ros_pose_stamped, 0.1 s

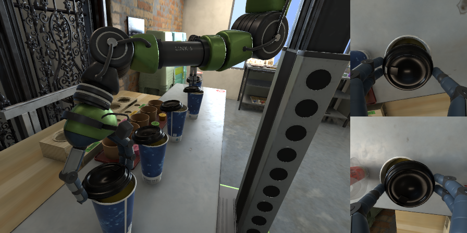R 323 -398 166, -8 -15 -99, -7 99 -14, 88, tips 0 -52 145, 12 53 146, -12 54 146. L 349 517 167, -16 4 -99, 28 96 -1, 88, tips 0 52 145, 12 -53 146, -12 -54 146. Base. Camera 166 746 438, 20 -88 -43, -96 -26 7
right_pose: {position: {x: 0.3228, y: -0.3983, z: 0.1664}, orientation: {x: 0.033, y: -0.996, z: 0.074, w: 0.040}}
right_gripper: {position: 0.0882}
right_thumb: {thumb_x: 0.0000, thumb_y: -0.0521, thumb_z: 0.1452}
right_index: {index_x: 0.0115, index_y: 0.0529, index_z: 0.1465}
right_middle: {middle_x: -0.0115, middle_y: 0.0535, middle_z: 0.1464}
left_pose: {position: {x: 0.3486, y: 0.5172, z: 0.1673}, orientation: {x: -0.140, y: -0.987, z: -0.007, w: 0.080}}
left_gripper: {position: 0.0881}
left_thumb: {thumb_x: 0.0000, thumb_y: 0.0519, thumb_z: 0.1451}
left_index: {index_x: 0.0115, index_y: -0.0530, index_z: 0.1464}
left_middle: {middle_x: -0.0115, middle_y: -0.0537, middle_z: 0.1463}
base: {forward: 0.0000, left: 0.0000, turn_left: 0.000}

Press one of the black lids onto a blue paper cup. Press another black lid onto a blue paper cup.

right_pose: {position: {x: 0.3222, y: -0.3997, z: 0.1719}, orientation: {x: 0.033, y: -0.997, z: 0.057, w: 0.032}}
right_gripper: {position: 0.0735}
right_thumb: {thumb_x: 0.0000, thumb_y: -0.0156, thumb_z: 0.1396}
right_index: {index_x: 0.0115, index_y: 0.0220, index_z: 0.1435}
right_middle: {middle_x: -0.0115, middle_y: 0.0215, middle_z: 0.1435}
left_pose: {position: {x: 0.3472, y: 0.5174, z: 0.1724}, orientation: {x: -0.140, y: -0.988, z: -0.006, w: 0.058}}
left_gripper: {position: 0.0734}
left_thumb: {thumb_x: 0.0000, thumb_y: 0.0153, thumb_z: 0.1394}
left_index: {index_x: 0.0115, index_y: -0.0220, index_z: 0.1435}
left_middle: {middle_x: -0.0115, middle_y: -0.0217, middle_z: 0.1434}
